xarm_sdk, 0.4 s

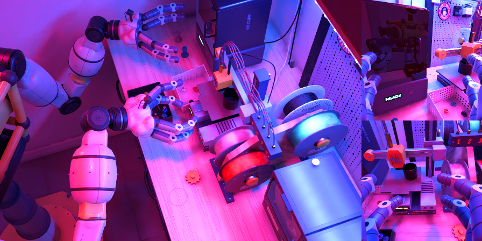R 727 310 251, 79 49 -37, 51 -86 -4, 138, tips 29 -117 235, 29 47 235, -29 60 235, -29 -60 235. L 611 686 248, 99 11 3, 11 -99 0, 202, tips 29 117 235, 29 -117 235, -29 -117 235, -29 117 235. Camera 933 -525 1622, -13 50 -86, 98 21 -3
right.set_servo_cartesian([726.9, 310.2, 250.7, -174.3, -67.9, 25.6])
right.set_gripper_position(583)
right.move_thumb(29.5, -116.8, 234.5)
right.move_index(29.5, 47.1, 234.9)
right.move_middle(-29.5, 59.9, 234.8)
right.move_ring(-29.5, -60.1, 234.8)
left.set_servo_cartesian([610.6, 685.5, 248.1, 3.5, -88.2, -177.4])
left.set_gripper_position(850)
left.move_thumb(29.5, 116.8, 234.5)
left.move_index(29.5, -116.8, 234.5)
left.move_middle(-29.5, -116.8, 234.5)
left.move_ring(-29.5, 116.8, 234.5)

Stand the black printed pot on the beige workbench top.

right.set_servo_cartesian([770.6, 378.6, 211.8, -178.7, -72.4, 38.8])
right.move_thumb(29.5, -116.6, 234.7)
right.move_index(29.5, 46.8, 234.8)
right.move_middle(-29.5, 59.5, 234.7)
right.move_ring(-29.5, -60.5, 234.6)
left.set_servo_cartesian([610.7, 685.7, 247.2, 4.5, -88.2, -178.6])
left.move_index(29.5, -116.9, 234.5)
left.move_middle(-29.5, -116.9, 234.5)
left.move_ring(-29.5, 116.9, 234.5)
